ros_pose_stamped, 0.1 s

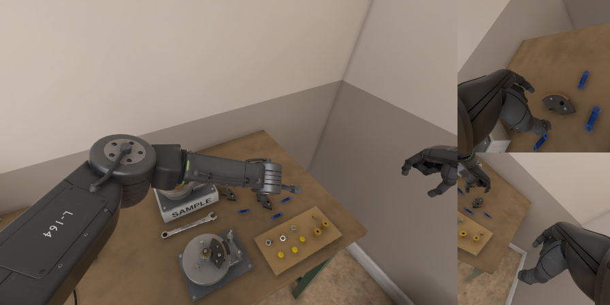R 420 -431 246, 0 0 -100, 95 30 0, 32, tips 13 9 105, 13 70 105, 5 37 62, -8 34 55, -18 33 50. L 539 -119 62, -1 1 -100, -100 7 1, 39, tips 13 -4 104, 13 -75 105, 5 -37 62, -8 -34 56, -18 -33 50. Base. Camera 136 -6 611, 73 -2 -68, -3 -100 0
right_pose: {position: {x: 0.4199, y: -0.4309, z: 0.2462}, orientation: {x: 0.590, y: 0.807, z: 0.000, w: 0.000}}
right_gripper: {position: 0.0321}
right_thumb: {thumb_x: 0.0126, thumb_y: 0.0085, thumb_z: 0.1045}
right_index: {index_x: 0.0125, index_y: 0.0699, index_z: 0.1055}
right_middle: {middle_x: 0.0051, middle_y: 0.0365, middle_z: 0.0625}
right_ring: {ring_x: -0.0084, ring_y: 0.0339, ring_z: 0.0551}
right_little: {little_x: -0.0180, little_y: 0.0329, little_z: 0.0498}
left_pose: {position: {x: 0.5385, y: -0.1187, z: 0.0624}, orientation: {x: 0.682, y: -0.731, z: -0.007, w: 0.002}}
left_gripper: {position: 0.0393}
left_thumb: {thumb_x: 0.0127, thumb_y: -0.0039, thumb_z: 0.1042}
left_index: {index_x: 0.0131, index_y: -0.0749, index_z: 0.1052}
left_middle: {middle_x: 0.0052, middle_y: -0.0367, middle_z: 0.0624}
left_ring: {ring_x: -0.0083, ring_y: -0.0335, ring_z: 0.0556}
left_little: {little_x: -0.0181, little_y: -0.0331, little_z: 0.0502}
base: {forward: 0.0000, left: 0.0000, turn_left: 0.000}

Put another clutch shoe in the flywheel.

right_pose: {position: {x: 0.4198, y: -0.4304, z: 0.2459}, orientation: {x: 0.590, y: 0.807, z: 0.000, w: 0.000}}
right_gripper: {position: 0.0320}
right_thumb: {thumb_x: 0.0125, thumb_y: 0.0088, thumb_z: 0.1045}
right_index: {index_x: 0.0126, index_y: 0.0700, index_z: 0.1055}
right_middle: {middle_x: 0.0051, middle_y: 0.0366, middle_z: 0.0619}
right_ring: {ring_x: -0.0085, ring_y: 0.0339, ring_z: 0.0552}
right_little: {little_x: -0.0180, little_y: 0.0332, little_z: 0.0492}
left_pose: {position: {x: 0.5432, y: -0.1369, z: 0.0476}, orientation: {x: 0.687, y: -0.727, z: 0.000, w: -0.001}}
left_gripper: {position: 0.0391}
left_thumb: {thumb_x: 0.0128, thumb_y: -0.0038, thumb_z: 0.1042}
left_ring: {ring_x: -0.0083, ring_y: -0.0336, ring_z: 0.0556}
left_little: {little_x: -0.0179, little_y: -0.0331, little_z: 0.0502}
base: {forward: 0.0001, left: 0.0000, turn_left: 0.000}
